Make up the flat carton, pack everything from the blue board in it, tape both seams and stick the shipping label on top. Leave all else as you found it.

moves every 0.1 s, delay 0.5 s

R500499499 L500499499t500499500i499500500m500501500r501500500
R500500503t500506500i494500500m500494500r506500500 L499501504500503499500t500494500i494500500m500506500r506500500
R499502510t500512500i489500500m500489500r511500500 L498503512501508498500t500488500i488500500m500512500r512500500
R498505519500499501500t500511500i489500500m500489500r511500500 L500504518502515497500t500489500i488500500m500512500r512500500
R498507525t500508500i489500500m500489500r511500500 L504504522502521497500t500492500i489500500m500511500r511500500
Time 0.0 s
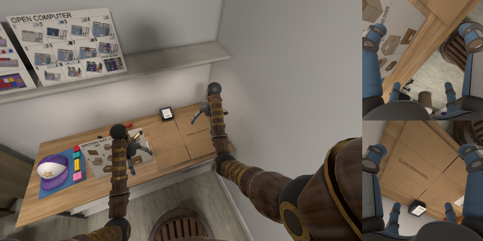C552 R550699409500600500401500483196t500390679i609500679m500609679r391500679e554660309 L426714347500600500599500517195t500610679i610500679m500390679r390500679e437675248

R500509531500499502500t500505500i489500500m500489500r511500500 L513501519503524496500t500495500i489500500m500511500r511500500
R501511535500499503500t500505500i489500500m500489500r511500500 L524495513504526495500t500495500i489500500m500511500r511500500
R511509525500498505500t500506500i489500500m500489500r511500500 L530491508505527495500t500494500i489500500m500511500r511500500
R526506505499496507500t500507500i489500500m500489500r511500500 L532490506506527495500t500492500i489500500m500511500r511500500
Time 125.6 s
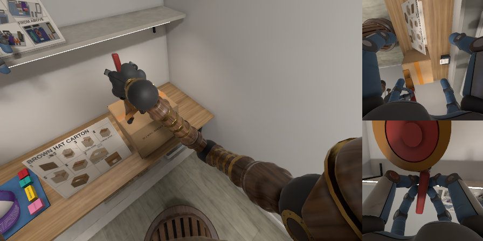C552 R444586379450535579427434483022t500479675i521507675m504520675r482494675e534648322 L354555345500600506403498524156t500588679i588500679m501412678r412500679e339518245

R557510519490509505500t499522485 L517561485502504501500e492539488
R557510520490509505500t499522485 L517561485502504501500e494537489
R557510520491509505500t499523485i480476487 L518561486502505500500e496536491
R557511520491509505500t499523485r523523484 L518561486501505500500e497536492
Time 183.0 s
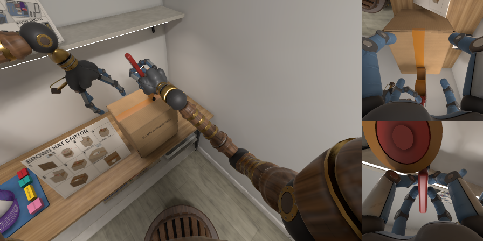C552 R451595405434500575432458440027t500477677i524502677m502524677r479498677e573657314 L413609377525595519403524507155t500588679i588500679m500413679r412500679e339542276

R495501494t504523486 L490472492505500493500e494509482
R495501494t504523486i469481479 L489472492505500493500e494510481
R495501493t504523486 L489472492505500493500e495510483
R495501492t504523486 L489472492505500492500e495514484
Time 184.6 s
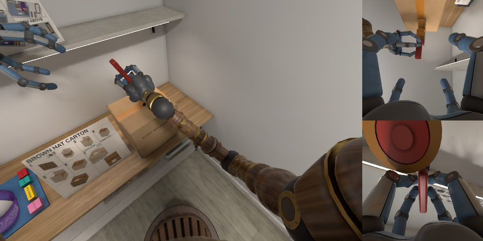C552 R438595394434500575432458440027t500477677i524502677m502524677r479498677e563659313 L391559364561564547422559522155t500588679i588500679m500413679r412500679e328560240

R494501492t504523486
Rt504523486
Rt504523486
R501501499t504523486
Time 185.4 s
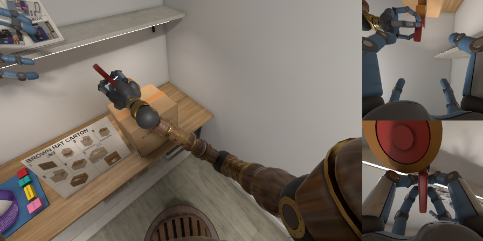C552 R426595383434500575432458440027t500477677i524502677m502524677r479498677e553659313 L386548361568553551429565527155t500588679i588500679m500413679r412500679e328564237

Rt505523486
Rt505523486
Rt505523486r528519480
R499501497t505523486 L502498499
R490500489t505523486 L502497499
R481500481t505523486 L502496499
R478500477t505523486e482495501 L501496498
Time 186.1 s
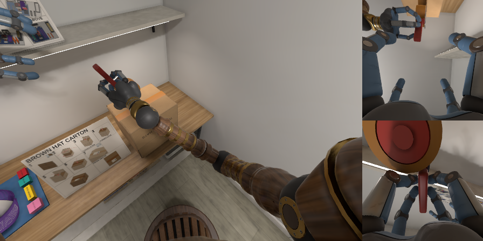C552 R426595383434500575432458440027t500477677i524502677m502524677r479498677e553659313 L386548361568553551429565527155t500588679i588500679m500413679r412500679e328564237

R477499476t505523486e482494501 L501496498
R478499477t505523486e480495501
R479499477501500500500t505523486e480495503 L504498500
R479499478504500496500t505523486 L511497505498500502500
R478499477509500491500t505523486 L519498511496500504500
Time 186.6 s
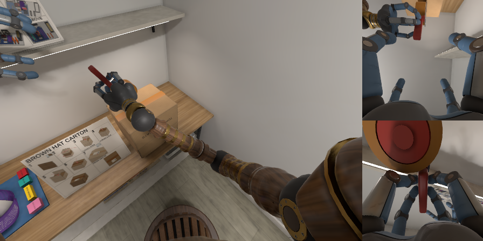C552 R421595379434500575432458440027t500477677i524502677m502524677r479498677e549658313 L386547361568553551429565527155t500588679i588500679m500413679r412500679e328564237

R477500476513500487500t505523486 L528500516494500508500e503469521
R476502475515500484500t505523486r529520480 L534502520492500511500e507456529
R477506475516500483500t505523486 L539510522490500514500e511453537
R479511477516500483500t505523486 L540519524489500516500e516454543
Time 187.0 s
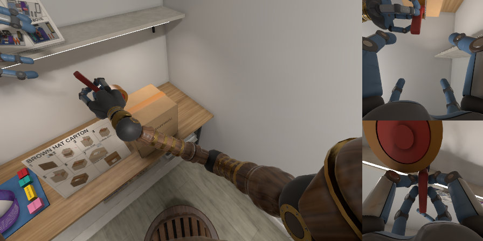C552 R411595369434500575432458440027t500477677i524502677m502524676r479498677e542657314 L386547361568553551429565527155t500588679i588500679m500413679r412500679e328563237

R481513480515499483500t505523486 L539526524488499517500e520457546
R483514482514499484500t505522486 L537530523488499516500e524463548
R485513484514500485500t505522486r530521479 L535534521489500515500e526471548
R486514484514500486500t505522486m483470479 L533537519490500514500e527479548
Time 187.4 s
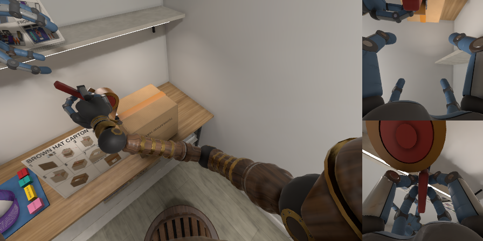C552 R400596359434500575426483435026t500478677i524503677m501523676r479497677e534651318 L397548368562565545422559522155t500588679i588500679m500413679r412500679e331550247

R487515485513499486500t505522486 L530539517492499513500e523499549
R489515487513499486500t505522486 L528542516493500512500e521512549
R489516488513500486500t505522486 L526545515493500510500e523511545
R490516488513500486500t505522486 L524546514493500510500e525508541
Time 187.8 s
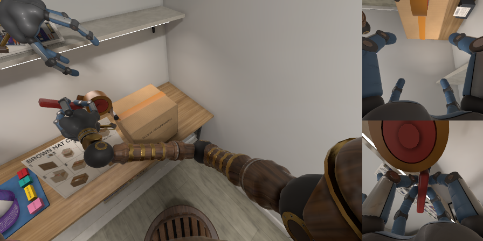C552 R390603350434500575426516435026t500478677i523504677m500523676r478496677e528647321 L413560378543584531410542512155t500588679i588500679m500413679r412500679e339530266

R491517489512500486500t504522486 L522546512494500509500e525509538
R492518490513500486500t504522486m484470479 L521546510495500508500e524512535
R492521489514500485500t504522486r531521478 L518544509496500508500e522514531
R492527489515500484500t504522486 L516541508496500507500e522515529
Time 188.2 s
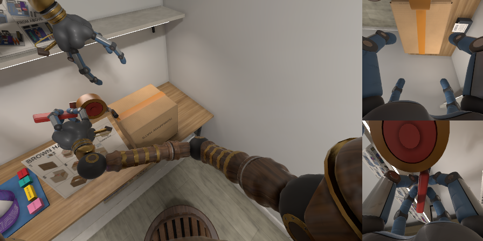C552 R383610344433499575433544440026t500478676i523504677m499524676r478496677e524643323 L425579386526595519403525508155t500588679i588500679m500413679r412500679e350528287

R492532490516500483500t504522486 L513535507496500506500e520514525
R492536491516500482500t504522486 L512531505497500505500e518514522
R493538492516499482500t504522486 L510528504498500504500e515514518
R495536493515499483500t504522487 L508529502498500503500e512514514
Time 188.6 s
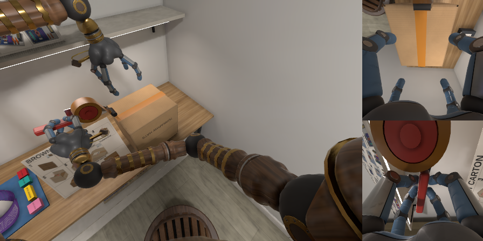C552 R379618340434499575444567451026t500478676i523504676m499524677r478496677e520640325 L434600392513599508401512506155t500588679i588500679m500413679r412500679e361531303

R498524495510500488500t504522487 L505535501
R500512497505500493500t504522487m485469479 L503539500500500501500
R501505499502500496500t504521486 L501537498
Rt504522486 L502531499e501517504
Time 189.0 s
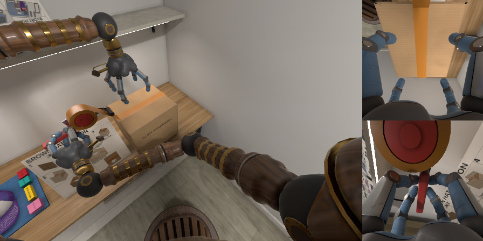C552 R374633336434498575463588469026t500478676i523504676m499524677r478496677e516637325 L439617395503600502400503506155t500588679i588500679m500413679r412500679e370536314

Rt504522486 L502524499
R502497498501500500500t504521486m485469478 L502517498
Rt504521486 L501509498
Rt504521486
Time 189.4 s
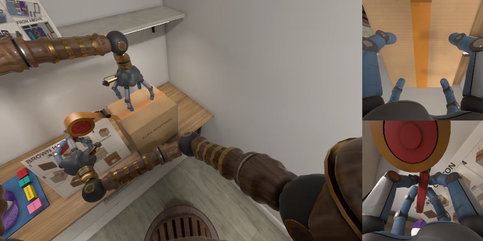C552 R372645334433499574480597484026t500478677i523504676m499524677r478496677e514636325 L441632396500600499400501506155t500588679i588500679m500413679r412500679e373544319

R501499500t504521486
Rt504521486
Rt504521486 Lm500499499
Rt504521486m486469478 Li500501500
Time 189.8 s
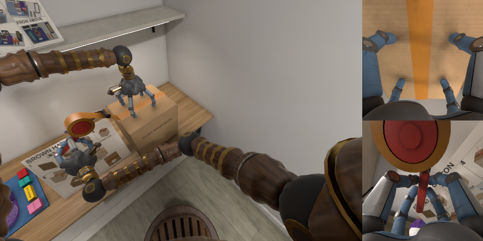C552 R372645334433499574481597484026t500478677i523504676m499524677r478496677e514636324 L441644396500600499400501506155t500588679i588500679m500413679r412500679e373550320

Rt504521486r532521477 Lr500501501
R502499499t504521487
Rt504521487 Lm500500501
Rt504521487 Li501501500
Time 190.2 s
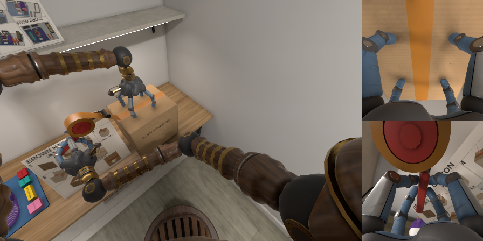C552 R372645334433499574481597484026t500478676i523504676m499524677r478496677e514636325 L441644396501600500400501505156t500587679i588499679m500412679r412500679e373551320

Rt504521487 Lm500501500
Rt504521487 Lm500501500
R501498499500500501500t504521487
R502498500498500502500t504521487
R502498500497500503500t504521487
R502497500496501504500t504521487
R502498499496501505500t504521487
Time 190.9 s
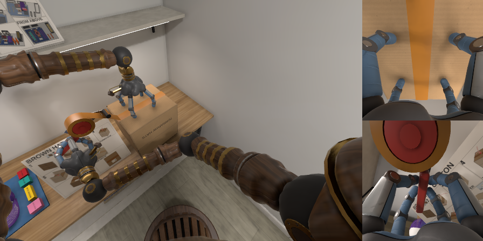C552 R372645334433499574481597484026t500478676i523504676m499524677r478496677e514636325 L441644396501600500400501505156t500587679i588500679m500412679r412500679e373551320

R501498499496500505500t504521487 Lr500500499
R501498499497500504500t504521487
R502498500497500504500t504521487 Lr501500500
R502498500496500504500t504521487m487469478
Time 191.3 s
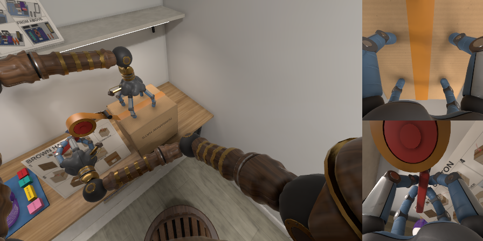C552 R373645334433499574477595480026t500478676i523504676m499524677r478496677e514637324 L441644396501600500400501505156t500587679i588500679m500412679r412500679e373551320

R502497500496500504500t504521487
R502498499497500504500t504521487
R502498499497500504500t504521487
R501498499496500504500t504521487
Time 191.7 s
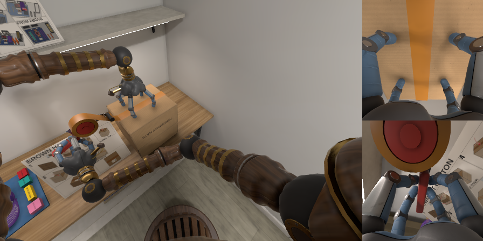C552 R373645334434500575469591473026t500478676i523504676m499524677r478496677e515639322 L441644396501600500400501505156t500587679i588500679m500412679r412500678e373551320

R501498499496500504500t504521487
R502498499497501504500t504521487
R502498500497501504500t504521487 Li502501501
R503497501497500503500t504521487
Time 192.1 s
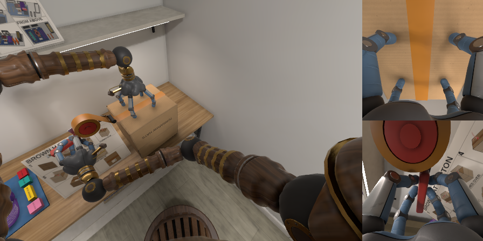C552 R373645335434500575463587467026t500478676i523505676m499524677r478496677e516641321 L441644396501600500400501505156t500587679i588500679m500412679r412500679e373551320

R506494503499500502500t504521487
R508493504t504521487
R507495504t504521487 Li502501500
R505498504t504521487
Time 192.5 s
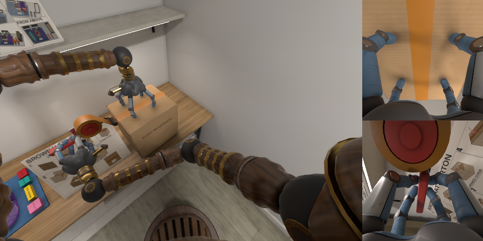C552 R373645335434500575456581461026t500478676i523504676m499524677r478496677e516643320 L441644396501600500400501505156t500587679i588500679m500412679r412500679e373551320

Rt504521487i471477480m488468478
Rt503521487 Lr502501501
Rt503521487 Li502501499
Rt503521487
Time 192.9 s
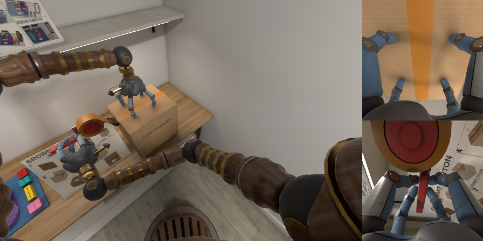C552 R375643336434500575454578459026t500479676i523505676m499524677r478496677e518644320 L441644396501600499400501505156t500587679i587500679m500412679r412500679e373551320

R503501501t503521487
R503507501t503521487m489468477
R503511502t503521487
R503512502t503521487 Li501501500r502502500
R502512502t503521487r533521476e500500500
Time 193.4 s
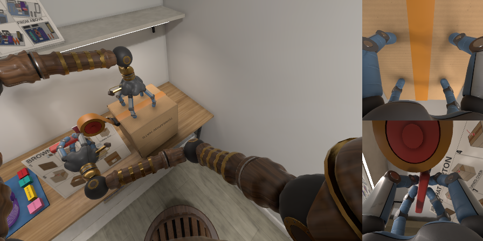C552 R376643337434500575453578459025t500479676i522505676m498524677r478496677e520644320 L441644397501600500400501506156t500587679i588500679m500412679r412500679e373551321

R502513501t503521487e499500500 Li500501500r503502500
R502513501t503521487m490468477e500501499
R503512501t503521488e500502498
R503512501t503521488m490468478e500501498 Li499500501
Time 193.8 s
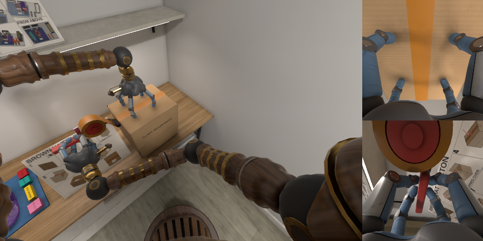C552 R376646337434500575453578459025t500479676i523505676m498524676r478496677e520645320 L441644397501600500400501506156t500587679i589500678m500412679r412500679e373551320

R502512501t503521487
R502507501t503521487
R502502501t503521487 Lr503501501
Rt503521487
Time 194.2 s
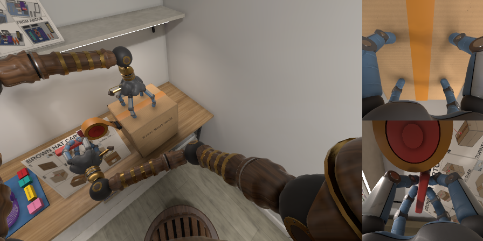C552 R376652337434500575453578459025t500479676i523505676m498524676r478496677e520646319 L441644397501600500400501506156t500587679i589500678m500412679r412500679e373551320

Rt503521487
Rt503521487
R503493502498500502500t503521487m491468478
R505483504495500506500t503521487 Li499501500r503500500
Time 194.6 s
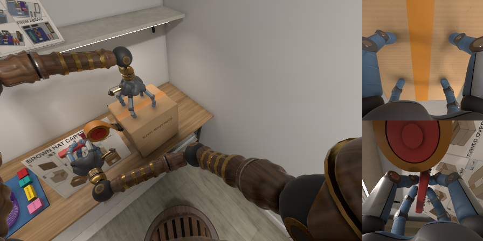C552 R376657337434500575453578459025t500479677i523505676m499524676r478496677e520647317 L441644396501600500400501506155t500587679i588500679m500412679r412500679e373551320

R508473506491501510500t503521487
R511466508488501513500t503521487
R514463511486500516500t503521487
R516463513485500517500t503521487e515504503
R518464516485500517500t503521487e516504503 Li498501501
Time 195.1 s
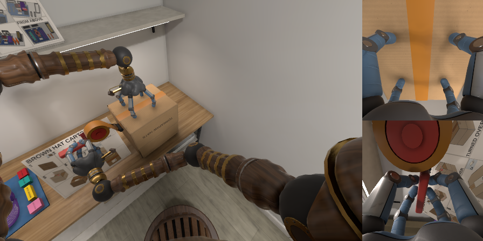C552 R376657337434500575452577457025t500479677i523505676m499524676r478496677e521647317 L441644397501600500400501506156t500587679i588500679m500412679r412500679e373551320

R521466518485500517500t503521487e518506501
R522470519486500517500t503521487e519507499
R522475518488500515500t503521487e518507498 Lr503500501
R519482515491500511500t503521486e515506497
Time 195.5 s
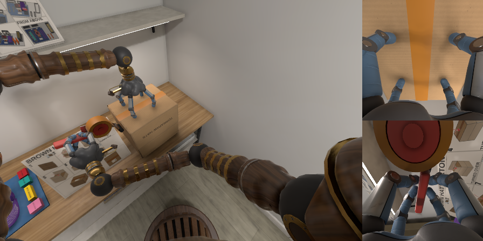C552 R380644340434501575438556445025t500479677i523505676m499523676r478496677e526649317 L441644396501600500400501506156t500587679i588500679m500412679r412500679e373551320

R514488511494500508500t503521486e511504498
R512494511497501505500t503520487m492468477e509502499 Li498500500
R511499509499501502500t502520487e509502499
R509502508500501500500t502520487e507502500 Li500501500
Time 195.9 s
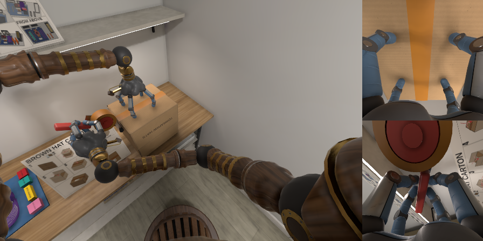C552 R388629348434502575427522435025t500479677i523505676m499523676r478496677e534652317 L441644396501600500400501505156t500587679i588500679m500412679r412500679e373551320

R507503505t502520487i471477479e505501501 Li501502500
R504503503501501499500t502520487e503500501 Li502502500
R500502500t502520487m493468477e499499501 Li503502500
R494501494t502520487e492497502 Lr503501500
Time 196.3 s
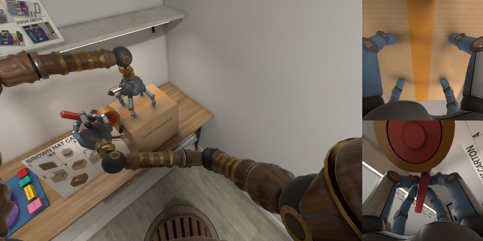C552 R394624353433501574426502433025t500479676i523506676m498524676r478496677e539655315 L441644397501600500400501505156t500587679i586499679m500412679r412500679e373551321

R487499487t502520488e484495503 Li503502500
R482491481501500499500t502520488e478492504 Li503502500
R481482480500500500500t502520487i470478479m491468478e475489505 Li503502500
R486471484499500501500t502521487e476486508 Li503502500
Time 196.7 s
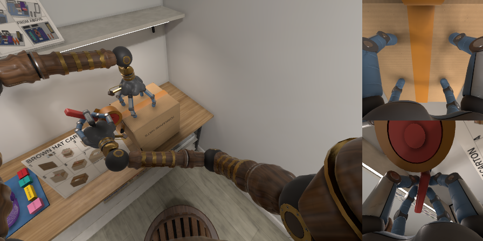C552 R396625355433501575425500433025t500479676i523506676m498524676r478496677e541656314 L441644397501600500400501505156t500588679i585499679m500412679r412500679e373551320

R493463490498500502500t502521487e480485511 Li503502500r501501501
R497458494498500503500t502521487r532521477e482484513
R497457495498499503500t502521487e482483512 Li503501500
R497462496498499503500t502521487e484484510 Lr501501500
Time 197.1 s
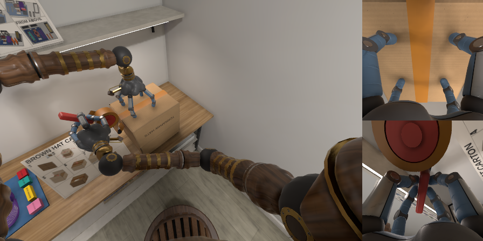C552 R390624351434501575425500434025t500479677i523505676m500523676r479496677e535654314 L441644396501600500400501505156t500588679i586500679m500412679r413500679e373551320

R498469496499500502500t502521487e486486509
R500480497500500501500t502521487e491491506
R501490498t502521487e497496503
Rt502521487e501498502
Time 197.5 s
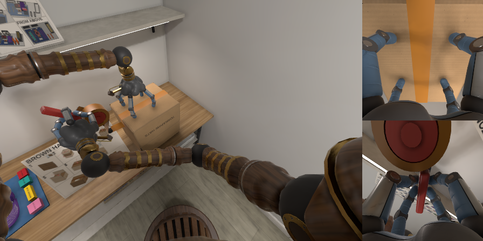C552 R386609346434502575425495434025t500479677i523505676m500523676r479496677e525648318 L441644396501600500400501506156t500588679i588501679m500412679r413500679e373551320

Rt502521487 Li502500499
Rt502521487
Rt502521487 L501494498r500501500
Rt502521487 L501482498i502500500
